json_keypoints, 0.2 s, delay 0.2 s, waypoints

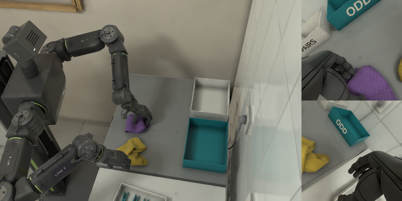R 419 -322 132, 0 0 -100, 99 15 0, 44, tips 12 11 104, 18 67 105, 3 68 106, -10 68 102, -23 70 92. L 492 -40 30, -14 -2 -99, -98 -10 14, 42, tips 13 -9 103, 18 -64 105, 3 -64 105, -10 -64 102, -24 -66 92. Base. Camera 617 -898 1160, -5 66 -75, 100 1 -6
{"right": {"points": [418.8, -322.0, 251.8, 387.0, -326.8, 131.9, 450.3, -317.0, 131.8], "thumb": [12.3, 11.1, 104.3], "index": [17.8, 67.5, 105.5], "middle": [3.2, 68.0, 105.6], "ring": [-10.5, 68.2, 102.3], "little": [-23.0, 69.9, 91.9]}, "left": {"points": [509.2, -38.2, 148.5, 461.9, -43.4, 34.1, 522.9, -37.0, 25.4], "thumb": [12.9, -9.3, 103.5], "index": [17.6, -64.0, 105.2], "middle": [3.2, -63.7, 105.2], "ring": [-10.5, -64.2, 102.2], "little": [-23.6, -66.1, 92.1]}, "base": [0.0, 0.0, 0.000]}

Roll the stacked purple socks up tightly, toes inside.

{"right": {"points": [418.6, -322.8, 251.6, 386.9, -326.9, 131.6, 450.5, -317.8, 131.7], "thumb": [12.5, 11.3, 104.3], "index": [17.8, 67.0, 105.5], "middle": [3.3, 68.1, 105.6], "ring": [-10.4, 67.4, 102.3], "little": [-22.8, 69.7, 91.8]}, "left": {"points": [495.7, -40.6, 148.2, 448.5, -45.2, 31.9, 522.3, -37.3, 25.5], "thumb": [12.8, -5.0, 104.3], "index": [17.7, -73.7, 105.3], "middle": [3.2, -73.7, 105.3], "ring": [-10.5, -74.2, 102.2], "little": [-23.1, -75.4, 91.7]}, "base": [-0.1, 0.2, 0.000]}
